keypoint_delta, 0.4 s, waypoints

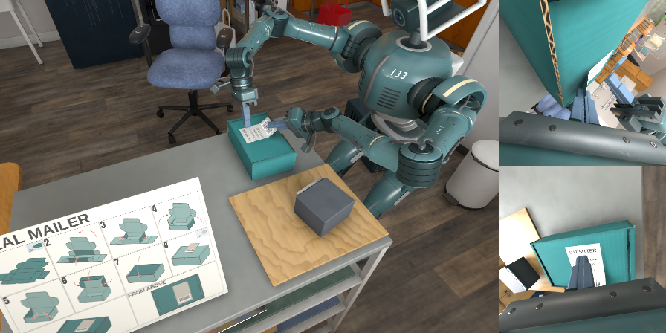R -7 642 816, 12 95 -28, -35 31 89, 0. L 77 660 829, -82 41 40, -52 -83 -21, 0. Base. Camera 757, 0 72 69, 100 0 0

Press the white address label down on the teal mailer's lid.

R500516494502498495499501503 L500499500502504501497497499
